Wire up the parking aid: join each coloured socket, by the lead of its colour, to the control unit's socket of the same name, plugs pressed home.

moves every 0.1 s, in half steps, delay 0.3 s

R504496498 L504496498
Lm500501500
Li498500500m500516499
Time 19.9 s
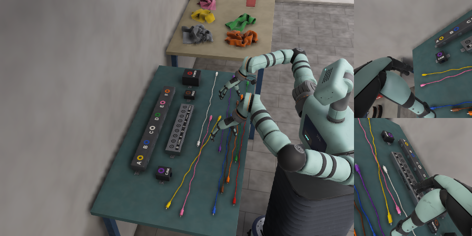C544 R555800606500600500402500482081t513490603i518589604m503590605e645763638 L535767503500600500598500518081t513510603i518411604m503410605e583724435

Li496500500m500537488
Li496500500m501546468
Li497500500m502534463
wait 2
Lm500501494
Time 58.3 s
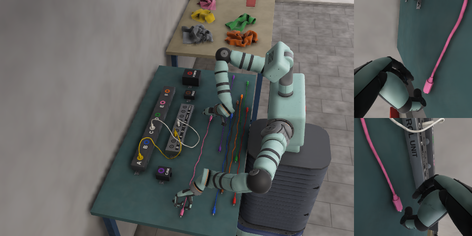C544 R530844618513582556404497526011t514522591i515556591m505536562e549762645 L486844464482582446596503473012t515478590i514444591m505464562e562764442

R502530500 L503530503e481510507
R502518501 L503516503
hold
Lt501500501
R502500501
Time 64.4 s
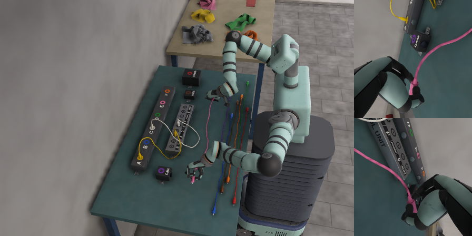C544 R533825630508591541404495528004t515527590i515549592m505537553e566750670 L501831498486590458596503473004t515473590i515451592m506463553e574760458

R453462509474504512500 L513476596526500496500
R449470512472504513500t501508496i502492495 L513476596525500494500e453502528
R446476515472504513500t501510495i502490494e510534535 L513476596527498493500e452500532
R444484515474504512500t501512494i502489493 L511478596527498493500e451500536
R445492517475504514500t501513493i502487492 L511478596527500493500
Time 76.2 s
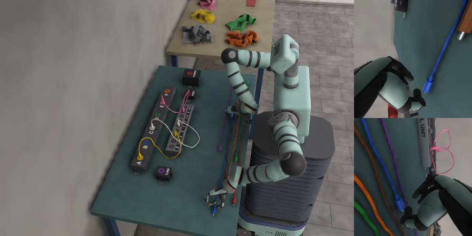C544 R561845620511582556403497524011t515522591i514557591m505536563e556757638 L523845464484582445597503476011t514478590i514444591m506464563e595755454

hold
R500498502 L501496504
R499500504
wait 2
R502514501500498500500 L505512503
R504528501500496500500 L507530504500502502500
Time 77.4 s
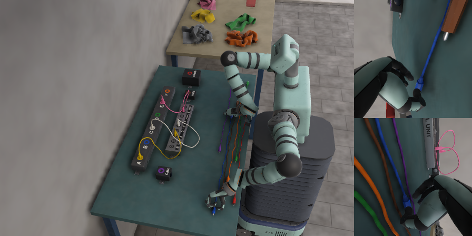C544 R561851621510582556402497522011t515522591i514557591m505536563e555763638 L523850465483582445597503475011t514478590i514444591m506464563e590757454

hold
hold
R501502504
R503504503t502499501
hold
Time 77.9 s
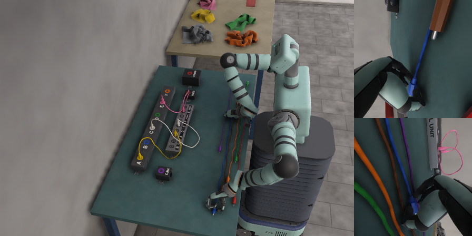C544 R561852621510582556402498522011t514523590i514557591m505536563e555765638 L524853465483582445597503475011t514477590i514443591m506464563e588758454

Lt501501502
Lt501502502
Ri500499501 Lt502502502
Rt502502501i500498500 Lt501499501i500502500
R500500502t501504501i500495501 L500496502t501496500i500505500
R500498502 L500494502
R500498502i500495500 L500494500i501505500
R503498503i501494500 L502494500t500498500i500505500
Rt501502500i501494500 L502492501t500500501i500503500
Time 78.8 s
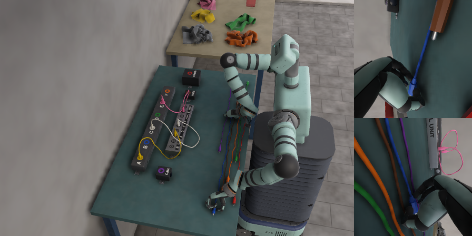C544 R561853621510582556402498522010t513524590i514556592m505536563e555765638 L524852465483582445597503475009t514476590i515446591m506464563e588758454

R504496501t501502500i501495500 L503492503t501497498i501505497m500500499
R504488501t501502499i501496498 L503486503t501490494i502510494m500500497
R502480501t502509495i502490494m500500498 L503476503t502485491i503513491
R502464500t501513493i502487492m500500497 L503462503m500500497
R501452498t501508497i501492496e510464506 L505452503t501484491i503515491m500500497
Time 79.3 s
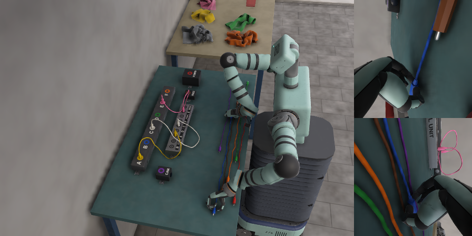C544 R561852621510582556402497522004t514527591i515550593m505536563e555764638 L524852465483582445597503475004t515474591i515450592m506464562e589757454

R501446496t501507497m500500497 L505446505
R501448498m500500497 L503448505m500500497e537488501
R502460500e515454492 L501460506t502484491i503516490e521498501
R502472500m500500497e513462487 L501470504e519496502
R501484498502500500500 L502484501m500500498
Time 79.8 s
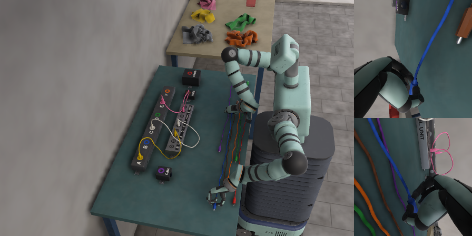C544 R561842620510582556402497522003t514527590i516549592m506536559e557755639 L524842466483582445597503475003t515472590i516450591m506463558e597753454

L502494501
Rm500500498
Lm500499498
hold
Rt500507496m500501499
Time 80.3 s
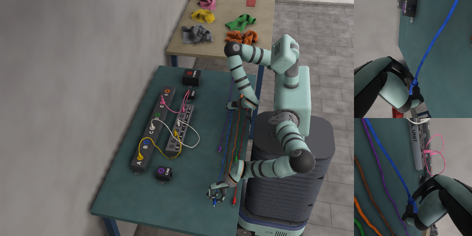C544 R561836619510582556402497522003t515527590i515548592m506536555e559747638 L524836467483582445597503475003t515472590i515451592m506463555e602752455

hold
L504498501
hold
hold
hold
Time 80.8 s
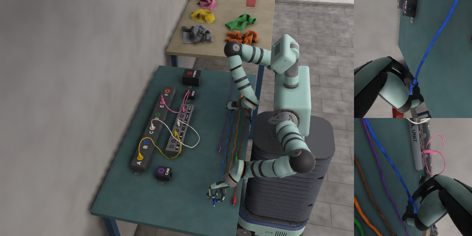C544 R561836619510582556402497522003t514527590i515548592m506537553e559747638 L524836467483582445597503475003t515472590i515451592m506462552e602752455

B500504500
B501515500
B503530499
B505543499
B505551499
B505554499
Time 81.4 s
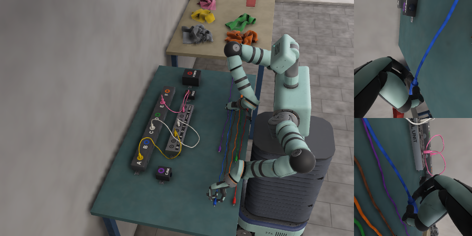C544 R561836618510582556402497522003t514527590i515548592m506537553e559747635 L524835465483581444597503475003t515472590i515451592m506462552e601752452

B505552499
B505544500
B503530500
B502515500
L505488511
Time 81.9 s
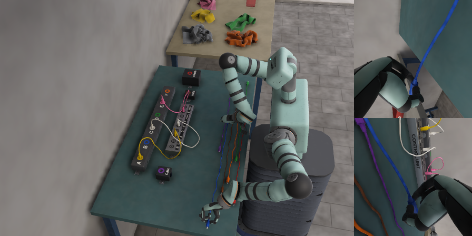C544 R551836590511582557403497522003t514527590i515548592m506537553e550747610 L514837438483582445597503474003t515472590i515451592m506462552e592752427

L504490509
R503498503
hold
hold
hold
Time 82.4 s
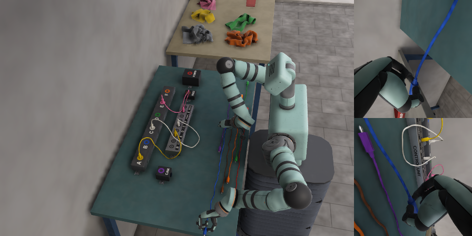C544 R549836585511582556403497522003t514527590i515548592m506537553e547747603 L511835432483581444597503474003t515472590i515451592m506462552e589752419

Rt500507497i502492495
hold
hold
hold
hold
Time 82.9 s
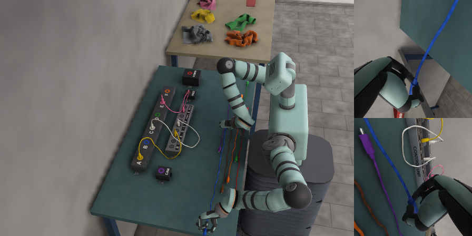C544 R548836584511582556403497522003t514527590i516548592m506537553e547747602 L511836431483582445597503474003t515472590i515451592m506462552e589752419

R496488491496500501500 L488492519502500500500
R492480483492500502500 L475486541506500501500
R485474479484502504500 L462482557510498500500
R479468474479502505500 L457478570514498499500
R473466474475502506500 L460474582518498500500
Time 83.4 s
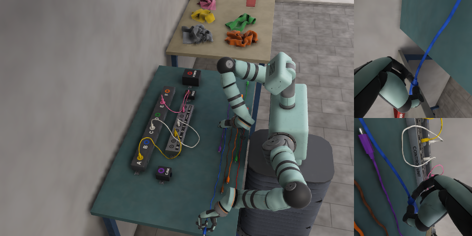C544 R548835583510583555403497522003t513527590i517548592m506537553e547747603 L510835433483582445597503475003t515472590i515451592m506462552e588752419

R469466473473502507500e504504550 L468472590520496499500
R465466474473502507500 L475470592522496499500
R461470476473502507500t501508497i501491495 L478470594524498498500
R458472479473500509500t501507498i501492496m500501499 L479470593525496500500
R455474482473500509500t501509497i500491495 L484472594525496500500
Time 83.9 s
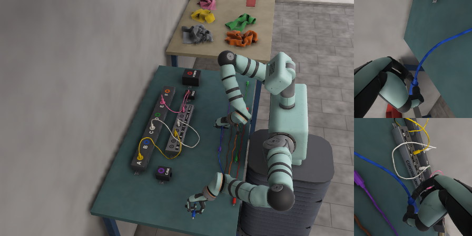C544 R541828575507592538403498524003t513527590i517548592m506537553e549744612 L499830453485589457597505478003t515472590i515451592m506462552e574756419

R455474484473502507500t502510496i500490494 L490474595526496498500
R455476484473502507500t502512494i501488492 L495472596526496498500
R453476483473502509500t503514493i503486490 L499472597527496500500e444498530
R453478483473502509500t503515492i503485489 L503474596529496499500
R455478484473502507500t503515492i502484489 L507472595528498497500
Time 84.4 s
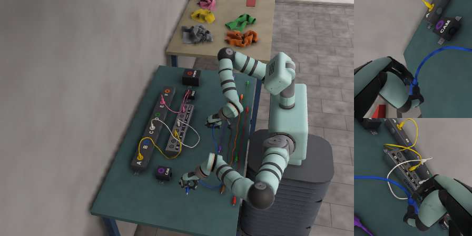C544 R528821568502599513404499526004t512527590i515548592m506538552e550748625 L494824479488597479598508483003t515472590i515451592m506462552e559759424

R455478484473502507500e499542529 L509474595528498497500
R453478485473502507500t504515493e498544527 L511472596529496499500
R452480487473500507500e501534522 L515474595529496499500
R450482489471500509500e500538518 L513474596528496497500
R450484489471502509500 L504474594528496497500
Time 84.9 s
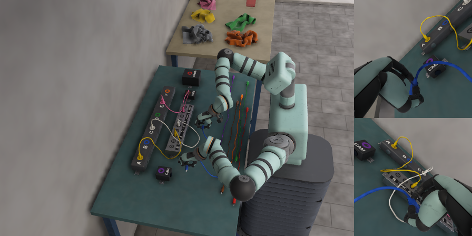C544 R514815562496599488404500529002t512528589i516548592m506538552e551756633 L494817506490599504599510489003t515472590i515451592m506462552e544759433

R449488494473502507500 L480480587529496499500
R448490496473502507500 L453484579529496499500
R446494497471502507500 L434492567526496498500
R446496499473502509500 L421496554527496500500e470528538
R447500503473502509500 L415498547527496500500e475528533
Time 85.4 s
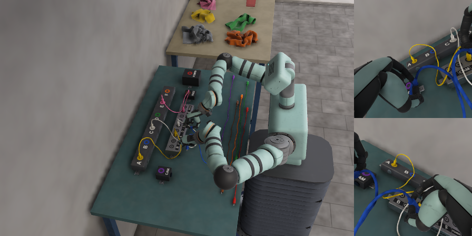C544 R499811558490593464405501530002t512528589i516548592m506538552e550766638 L494811533491595530599510496003t515472590i515451592m506462552e531760446

R447504503471502507500 L414498546527496500500
R449516502471502507500 L412498544525496500500
R455528503473502509500 L412500544525496500500
R464538505473502509500 L412500544527496502500
R476548502473502507500 L412504544527494502500
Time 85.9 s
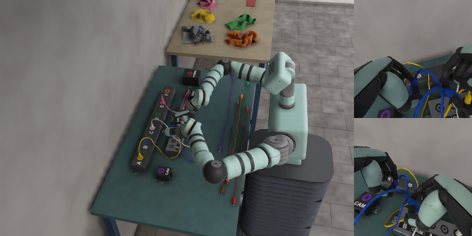C544 R483810557484579441405504531002t512528589i516548592m506538552e551777640 L472810550493585552600507502003t515472590i515451592m506462552e522767457

R488550501475502506500 L417518541525494500500e479540565
R497548503477502506500 L426536534525494500500e485546563
R502540501481502505500t505513494i502486490 L448554523523496503500
R504532501487502505500t504509497i501490494 L472568511519496502500
R504534499t504507498i501492496 L488566501513496501500
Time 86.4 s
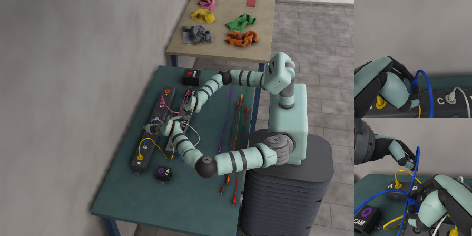C544 R474822557479561424405506531002t512528589i516548592m506538552e553795641 L448812563492571570600504508003t515472590i515451592m506462552e516777472

R503532497498500500500 L497556497507498502500
R504526499t502508497 L501542496502498501500
R502520501e499506496 L503530497
R502510501 L504514499
L502502500
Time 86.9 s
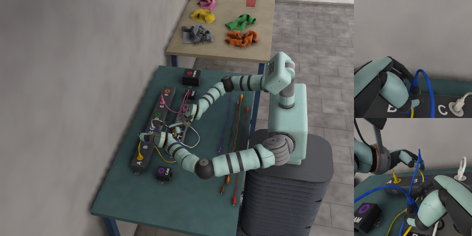C544 R473832557476553418405506531003t514527590i516548592m506538552e557806640 L440828567490559580599502510003t515472590i515451592m506462552e516792479

Rt502510496i501490494
Rt502512495i501488493
Rt502511495i500489493
Rt502508497i499491495
Rt503508497 L504496499
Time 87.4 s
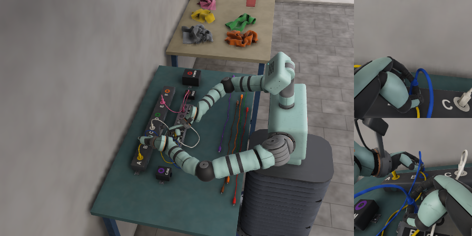C544 R473835557477553418405507531003t513527590i517548592m506538552e557807640 L440832567489559580599502511003t515472590i515451592m506462552e516795480

hold
hold
hold
L504496499
hold
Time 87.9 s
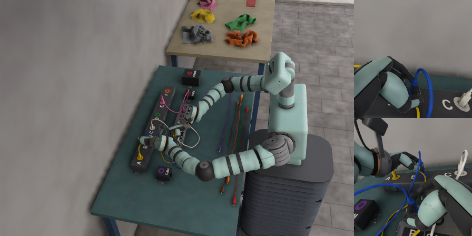C544 R473835557477553418405507531003t514527590i515548592m506538552e557807640 L440832567489559580599502511003t515472590i515451592m506462552e516795480

hold
hold
hold
R502500500494500508500 L504502501
R502502500489500513500 L504506501500500502500
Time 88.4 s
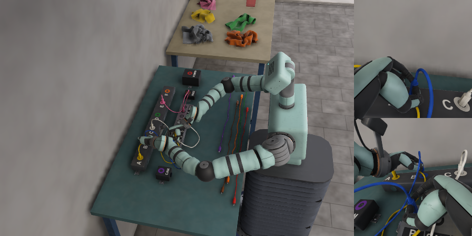C544 R473835557477553418405507531004t514527590i515548592m506538552e557807640 L440832567489559580599502511003t515472590i515451592m506462552e516795479

R502506501489500513500t501511495i502490494 L504506501
R502508501490502511500t501512494i502488492 L504506499
R502510501494502508500t502514493i503487491 L504506499
R502512501t502515492i502485490 L502508501504500501500
R503510503t503516492i502484489 L502508501515500503500
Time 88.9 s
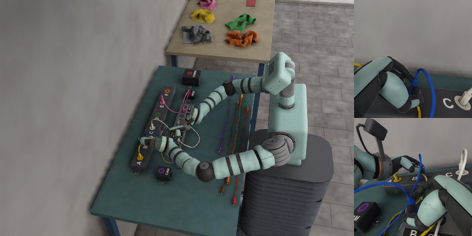C544 R473836557473547416405502531003t514527590i515548592m506538552e560813639 L440834567489559580599503511003t515472590i515451592m506462552e517797480

R503508503t504517492 L504506501523502503500
R501510504 L504506501517502502500
R501512504 L502506501506500501500
hold
hold
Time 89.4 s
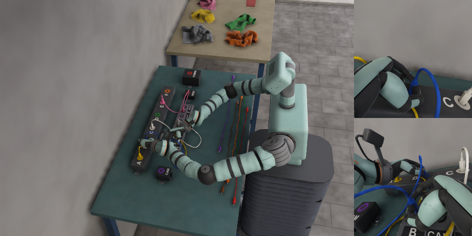C544 R473838557472544415405499531003t513528590i516548592m506538552e561817638 L440836567489551586599503511003t515472590i515451592m506462552e518802479

R501510506
hold
hold
hold
hold
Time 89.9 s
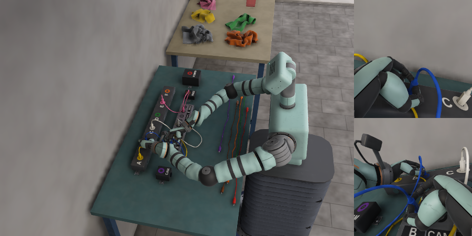C544 R473838557472544415405499531002t513528589i516548592m506538552e561817638 L440836567489548587599504511003t515472590i515451592m506462552e519804479

hold
hold
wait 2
R505506503
R507506502
R505508503
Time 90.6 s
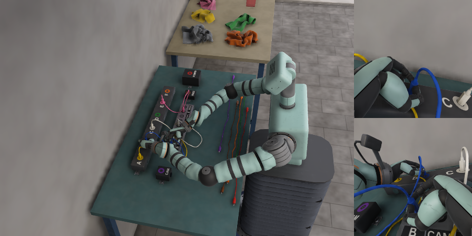C544 R473838557472544415405499531003t514528589i516548592m506538552e561817638 L440836567489548587599504511003t515472590i515451592m506462552e519804479

R503510503
hold
hold
hold
hold
